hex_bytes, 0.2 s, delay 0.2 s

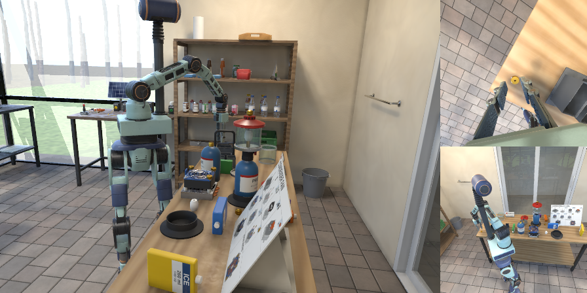R 16 501 2054, 1 100 -1, 60 -1 -80, 36. Base. Camera 573, 1 26 97, 100 -3 0

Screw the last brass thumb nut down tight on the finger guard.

7DA80F8F7800800800BCD800800800
